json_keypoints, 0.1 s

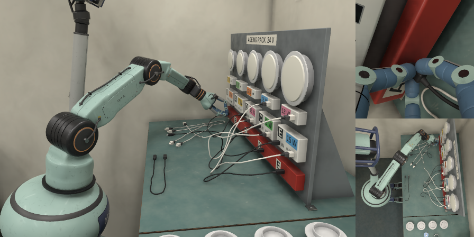R 581 508 867, 79 -6 -62, -61 5 -79, 6, tips 0 -7 142, 11 3 145, -13 4 144. Base. Camera 251 -834 1252, 6 96 -29, 100 -7 -4
{"arm": {"points": [486.7, 514.5, 940.8, 588.9, 507.2, 877.1, 573.1, 508.5, 856.8], "thumb": [0.0, -7.3, 142.2], "index": [11.4, 3.2, 144.7], "middle": [-13.0, 3.6, 144.5]}, "base": [0.0, 0.0, 0.000]}

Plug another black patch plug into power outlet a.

{"arm": {"points": [485.8, 513.9, 941.2, 589.6, 506.3, 879.5, 570.6, 507.9, 855.1], "thumb": [0.0, -11.3, 142.1], "index": [14.4, 5.2, 144.7], "middle": [-16.0, 5.6, 144.5]}}
